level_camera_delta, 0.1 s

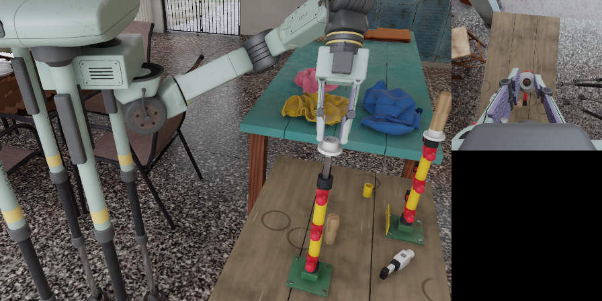R 187 315 574, -13 87 -48, -96 0 26, 27. Base. Camera 697, -1 52 85, 100 2 0

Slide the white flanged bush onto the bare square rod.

R500518500500500500474 B500500500
